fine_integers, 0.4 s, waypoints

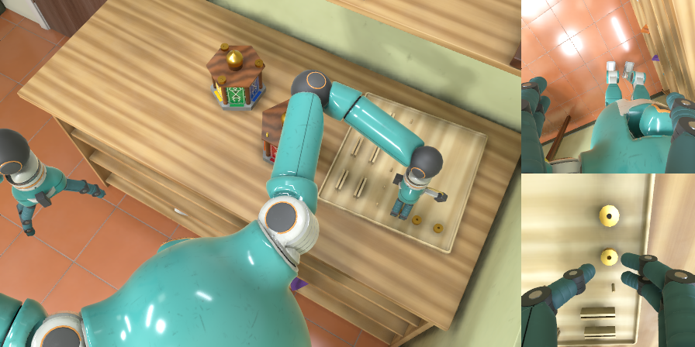R 64 -584 65, 0 0 -100, -60 80 0, 28, tips 0 -23 146, 12 22 147, -12 22 147. L 301 146 376, 0 0 -100, 0 -100 0, 126, tips 0 75 145, 12 -74 147, -12 -74 147. Base. Camera -225 -51 1257, 41 -19 -89, -47 -88 -3
6362,-58361,6458,9888,-29791,25,2791,0,-2302,14563,1152,2199,14659,-1152,2198,14664,30054,14589,37583,-31411,-5,-33,12610,0,7515,14544,1152,-7409,14653,-1151,-7409,14653,0,0,0

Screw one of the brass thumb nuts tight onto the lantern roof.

6465,-58247,2405,9868,-29777,31,2819,0,-2344,14585,1152,2200,14691,-1152,2199,14696,30053,14603,37602,-31405,-3,-34,12610,0,7515,14544,1151,-7409,14653,-1152,-7409,14653,-6,-5,-1
